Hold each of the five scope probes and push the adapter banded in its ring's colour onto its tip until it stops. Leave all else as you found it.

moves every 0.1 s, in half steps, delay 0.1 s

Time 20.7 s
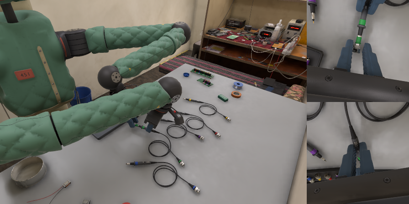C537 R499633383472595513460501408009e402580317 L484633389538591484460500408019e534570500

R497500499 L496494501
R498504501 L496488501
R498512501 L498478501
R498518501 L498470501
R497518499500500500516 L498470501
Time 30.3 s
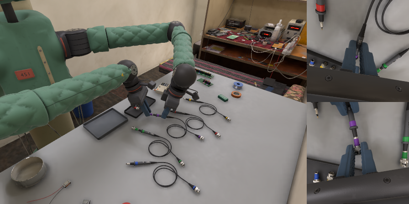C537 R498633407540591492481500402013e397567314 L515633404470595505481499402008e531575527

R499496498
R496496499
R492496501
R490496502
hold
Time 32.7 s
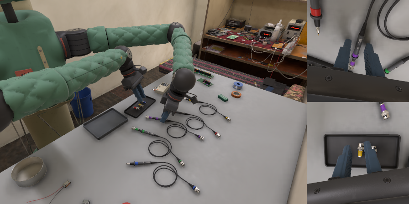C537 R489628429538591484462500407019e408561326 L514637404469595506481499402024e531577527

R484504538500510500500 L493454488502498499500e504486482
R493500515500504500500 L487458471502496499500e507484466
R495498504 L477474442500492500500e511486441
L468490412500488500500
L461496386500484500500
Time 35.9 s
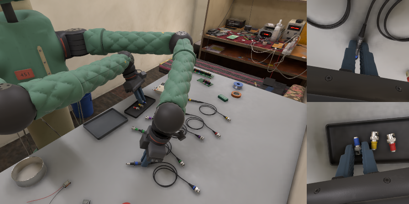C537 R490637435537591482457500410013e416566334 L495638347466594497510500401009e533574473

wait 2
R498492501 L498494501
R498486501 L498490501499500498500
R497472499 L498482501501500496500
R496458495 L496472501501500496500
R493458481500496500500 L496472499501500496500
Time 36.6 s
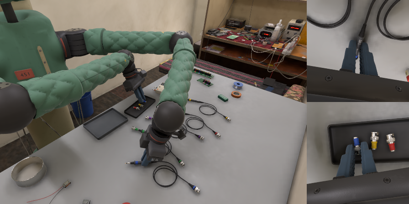C537 R490635435537591482457500410013e415564334 L496637347467594497510500401008e533573473

R487472458501492502500 L497480499
R481486424501488502500 L497490499
R475494394501482502500
R470496377502478499500 L498496501
R468498369500478500500
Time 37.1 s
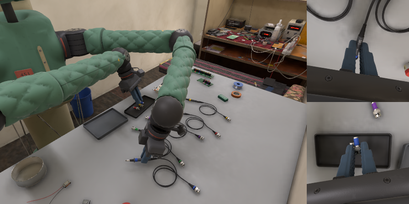C537 R487629420537592486465500406013e403562320 L495633347469595497510500401008e533572473

R468498365500476500500e384514408
R468498365501476502500
R468496365500476500500
R468496365500476500500
R469496367499478498500
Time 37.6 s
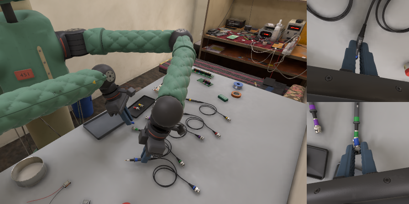C537 R479629385539592495486500401013e372565297 L495633347469595497510500401008e533572473

R469498367499478498500
R470502377499478498500e397522463
R478508393499480498500
R488512419499486498500
R499514451499492498500
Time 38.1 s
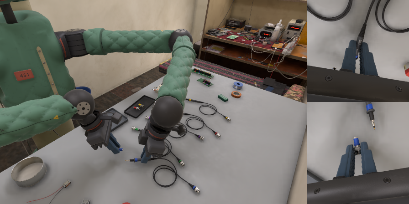C537 R472630352541591503507500400013e343569284 L495633347469595497510500401008e533572474

R506510476
R506506494
hold
hold
hold
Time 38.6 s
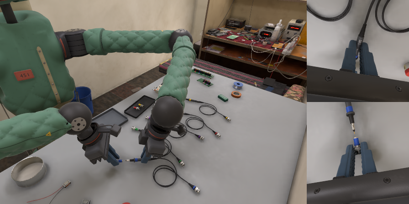C537 R473633345541591504510500401013e339572283 L495633347469595497510500401008e533572473

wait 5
L499496503
R501496502
hold
R498498501
hold
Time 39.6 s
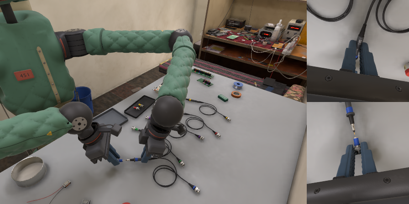C537 R473633345541591504510500401013e340572283 L495633348469595497510500401008e533572474

hold
hold
R503498501
R510498503
R516498503
R520496503 L498498501
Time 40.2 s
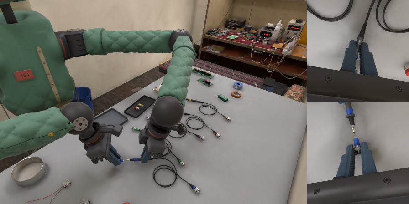C537 R474633345541591504510500401013e341573284 L495633347469595497510500401008e533572474

R523496505
R523496505
R518496504
R513496502
hold
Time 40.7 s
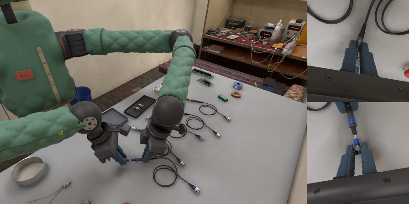C537 R479633346540592504510500401013e346573285 L496633348470595497511500401008e533572474

R501496502
R498496501501500497500
R494496500
R489496500
hold
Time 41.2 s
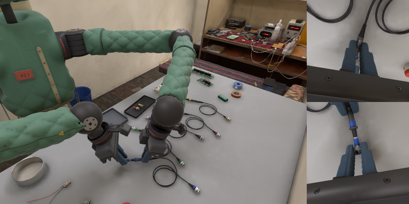C537 R479633346540591504510500401013e346573285 L496633348469595497511500401008e533572474

R494496500
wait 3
R496496499500500500510
hold
hold
R496496501
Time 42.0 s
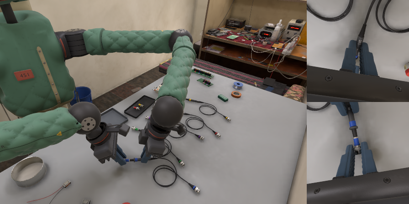C537 R478633346541591504510500401022e345573285 L495633347469595497510500401008e533572474

R496494501 L498498501
R498488501 L498504501
R498478501e505492502 L496512501e500508487
R498468501 L496520501e499512485
R498470501 L498518501500500500516e498512484
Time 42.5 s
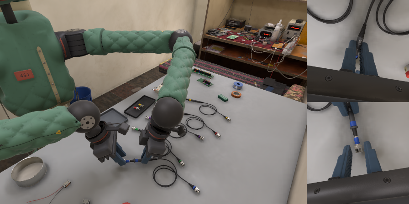C537 R478631346541591504510500401023e344572285 L495635348469595497510500401008e533572474

R498482501 L497512499
R498492501 L497502499
hold
R496496501500500500494 L498490501
R497496503500502500500 L498476501
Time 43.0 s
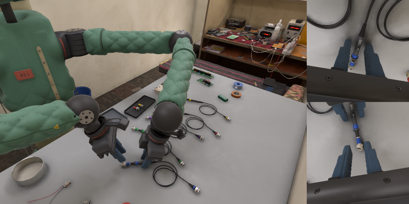C537 R478627346541591504510500401023e344569285 L495638348469595497510501401024e533573473

R498496511506514504500 L499462504
R500498523514530510500 L502454510
R502498542523552515500 L512458528500504500500
R506498557531574521500e561500521 L527476552500508500500e505498538
R506496570533590526500e573494527 L546490581500510500500e507504568
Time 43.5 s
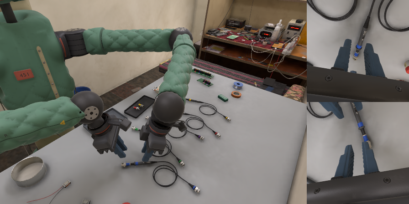C537 R479627351536593505489509401017e349569286 L497630350469595497509500400024e533571477

R507496574532596529500e577492532 L556496603500512500500e508510586
R506498575528598530500e578494534 L563496616501514502500e503514597
R505498573523600530500e577494536 L564496619501516502500e499516603
R506496575520604531500e578490540 L565496621501516502500e494516600
R506496575516602533500e578486544 L564496619501516502500e491514599
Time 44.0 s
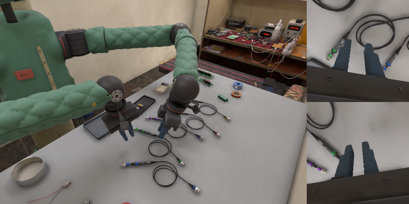C537 R481627369517598508415518450017e367565294 L512629376468595501498500400024e534572502

R505496573512602532500e575486548 L564496617503516501500e491516593
R506496575508604533500e575484549 L564496619502516499500e482516587
R505496573503600533500e572482553 L557500605500514500500e483514576
R505496573498600535500e572480557 L550502591501512502500e486512560
R505498573493602534500e571478562 L534502564503510501500
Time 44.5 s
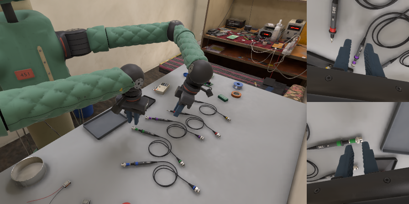C537 R483627389496599511409491540017e386558306 L529629407467594505484500401024e530575530

R507496572489602536500e568474565 L517502536
R507496572486602537500e568470571 L505500515
R505496573481598537500e564472572 L499498504500500500500
R504500571479594535500e563474575
R505504566475586532500e558480573
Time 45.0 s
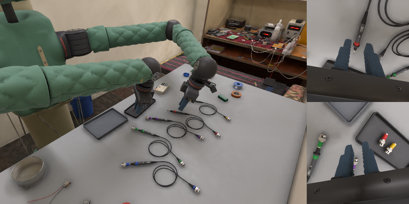C537 R486627408475596514483481597017e402548323 L534630417466594507480500402024e528576537

R504506554478570527500e548488563
R502506535485548518500e535498545 L497496499
R499502520491528510500
hold
R497498503500502500500
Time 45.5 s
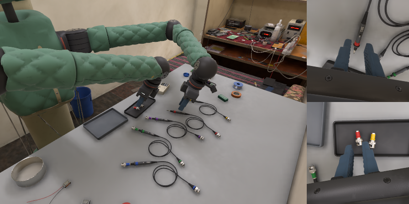C537 R487629420463591516539500592017e411543336 L534630417466594507480500402024e528576537

hold
hold
hold
R498496501500500500500
hold
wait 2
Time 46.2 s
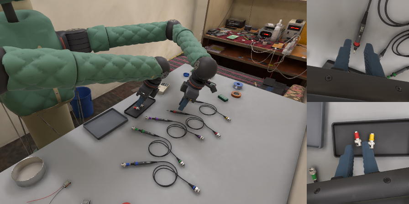C537 R487629421463591516540500592017e411543336 L534630417466594507480500402024e528576537

hold
R496498499
L496496499
hold
R497496499
L497496499
hold
R496498501
R492504503 L498504501
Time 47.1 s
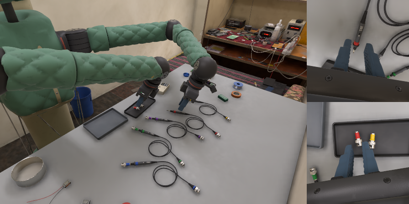C537 R487629420463591516540500592017e411543336 L534630416466594507480500402024e528576536

R489514504 L500512500
R485528505 L500526500500502500500
R481536507 L499534498
R485528505 L498528501
R489516504500498500483e512514509 L498516501499500498476
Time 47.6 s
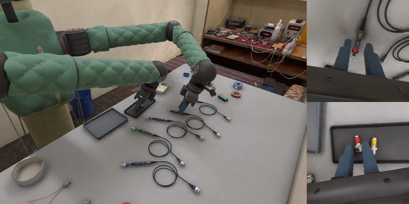C537 R484635421463591516540500592017e412546335 L535636416466594507479500402024e528577536

hold
R496498501500500500500
hold
hold
hold
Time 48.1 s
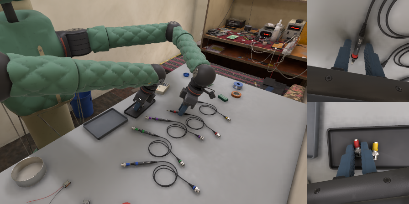C537 R483637422462591516539500592013e412546336 L535638416467594507479500402024e528578536

hold
hold
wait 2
R498494501
R498488501 L498492501
R498480501 L498486501
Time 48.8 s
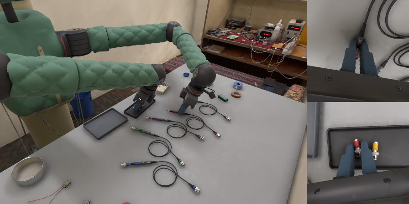C537 R483637422462591516539500592013e412546336 L535638416467594507479500402008e528578536

R497466499499498498500 L497476499499500496500
R498458501501494497500 L496470499
R504464501507478491500 L496474501501500496500
R511480500513458483500e502520495 L498486501
R518492498518436472500e504528492 L497494499
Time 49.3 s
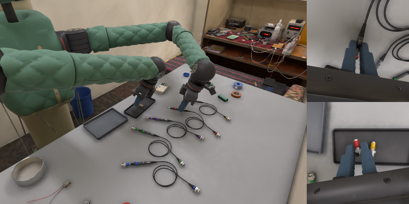C537 R484630422464592515533497594013e410543335 L535633416469595507479500402008e528577537

R523496498520418467500e505538490
R525496499517404464500e507544489
R524496502512402464500e507542491
R526498501511398464500e505538492
R528498501507396466500e504534492
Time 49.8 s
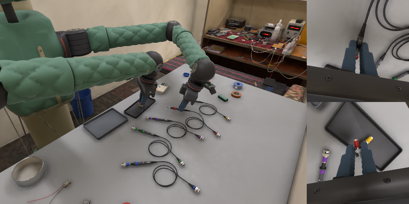C537 R490629422482598509458483589013e410550331 L535633416469595507479500402008e528577536

R527498499501398468500e505530496
R525496499495398470500e506522500
R525496499490398472500e507518502
R526496501485398471500e504514501
R526498501482398473500e506508504
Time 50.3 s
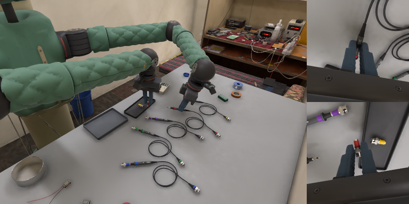C537 R498629422504600502401504516013e410555329 L535633416469595507479500402008e528577536

R527498499479398476500e503504503
R527496499473398478500e505496507
R525496499468402477500e505496507
R526500501465406481500e509492514
R525504499464412483500e509492514
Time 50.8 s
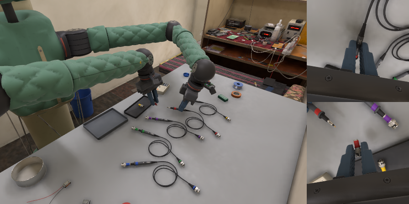C537 R506629422527596495431516430013e410553330 L535633416469595507479500402008e528577536

R525510499470432487500 L498496501
R523514498480456490500
R516512498490476495500
R510506498495490498500
hold
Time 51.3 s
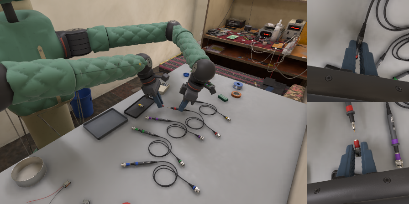C537 R512632421540591492479501402013e411551332 L535633416469595507479500402008e528577536

hold
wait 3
R497498499
R499498498
R501496497
R505496496
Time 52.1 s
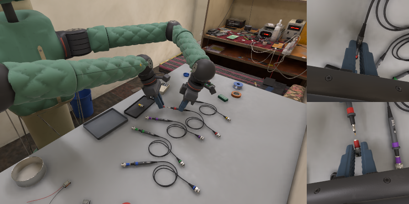C537 R513633421540591491479500402013e411551333 L535633416469595507479500402008e528577536

R515498495
R521498494
R524496496
R526496495
R521496494
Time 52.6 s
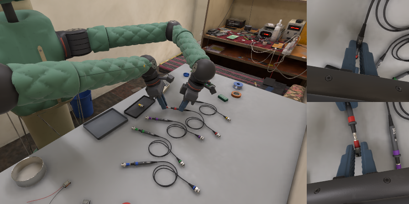C537 R517633420539591492479500402013e413552334 L535633416470595507479500402008e528577537

R515496495
hold
hold
R499496498
R496496499
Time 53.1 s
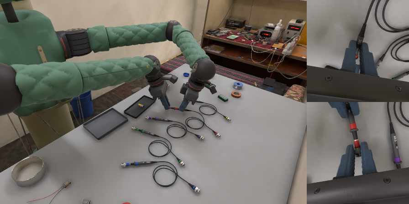C537 R520633419539592492479500402013e413553335 L536633416471595507479500402008e528577537

R494496500
R492496501
hold
hold
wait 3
R496496499500500500510
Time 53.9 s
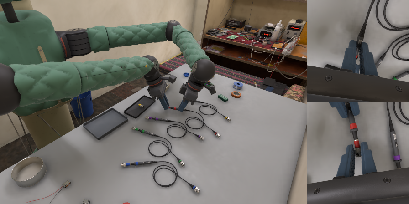C537 R519633419540591492479500402013e413553334 L535633416469595507479500402008e528577537

R496496499500500500507
hold
hold
R498492501 L497500499
R498488501 L497504499
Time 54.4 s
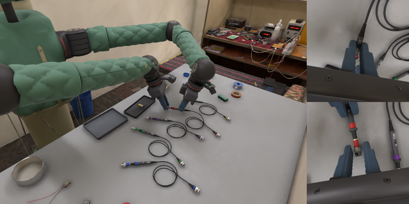C537 R519633419540591492479500402020e413553334 L535633416469595507479500402008e528577536

R496478501 L496512501
R496468501502504499500e502492506 L496520501
R494470500507514502500e502494506 L498518501498500501516
R488480502517530505500 L497510499
R482492502526552508500
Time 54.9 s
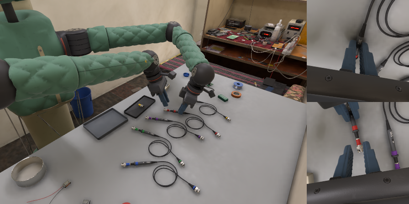C537 R518628419539592492473503404020e412550334 L535638416469595506479500402008e528578537

R477496502534574511500
R474498503540588515500e508534497 L498488501
R472496506538596518500e506528498 L498476501e502492493
R470496506535598519500e509526501 L499464504e500488494
R469496507532602523500e510526503 L505452509
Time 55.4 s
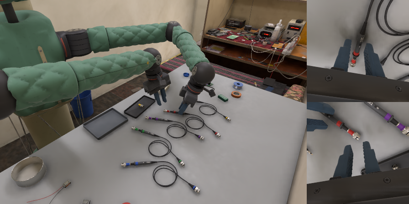C537 R513627420524597499415520452020e411555332 L535635416469595506479500402024e528578537

R470498505528602524500e507522502 L519458523500502500500
R470498506524602525500e508518504 L538474546501506502500
R470496506519604529500e509512507 L559490568501510502500
R470496506515600531500e510508509 L572498582501510502500
R470498506512602532500e507504508 L570502581501510502500
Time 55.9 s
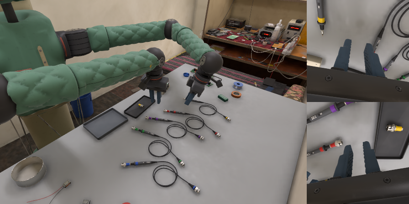C537 R505627422504600509410500544020e412557331 L545629427469595508474499403024e526576543

R472496504507600531500e507500508 L555502565501508502500
R469496503502602535500e509496512 L537502544503506501500
R470496505498600537500e509494514 L516500520
R470498506497600539500e510490516 L503498508
R472498504493598541500e508484516
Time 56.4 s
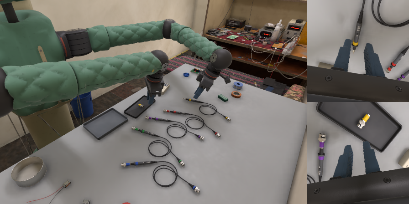C537 R498627423485597517484480597020e411554332 L556630440467594510469500405024e523578550

R472500504489594540500
R474504505486584537500
R478506504488566532500
R486504503490540520500e512500517
R492502501495522510500e512500515
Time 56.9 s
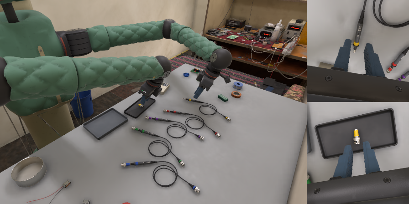C537 R492629424470592525558497582020e412548334 L556630440467594510469500405024e523578550

Re510504511 L498496501
hold
R497498499500500500500
hold
hold
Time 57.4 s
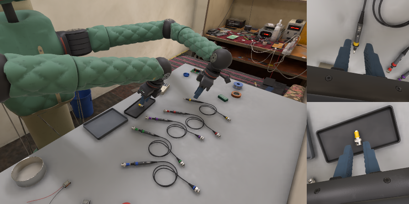C537 R492629424468591526563500578020e412546335 L556630440467594510469500405024e523578550

hold
R495504504500498500500 L496504501500498500500
R491512505 L499512503500494500500
R486528509500498500500 L499528503500492500500
R483536511 L498536501
R486530509 L498528501
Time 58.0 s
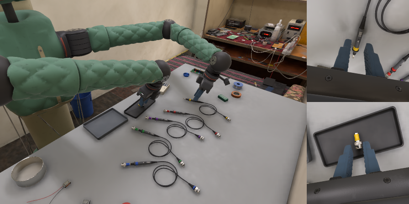C537 R490634426468591525562500578020e412548335 L556635440467594509473500404024e523579551

R491514505499498498480 L498512501499498498476
R495502504 L498502501
R496498501500500500500
hold
hold
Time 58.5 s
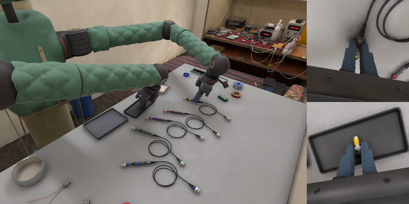C537 R489637427468591525562500579013e413551335 L556638441467594509474500403009e523580551

hold
hold
R498490501 L497490499
R498480501 L496484499
R498466501499498498500e503490509 L496476499499500496500
R499456503501494496500e503488509 L492470496
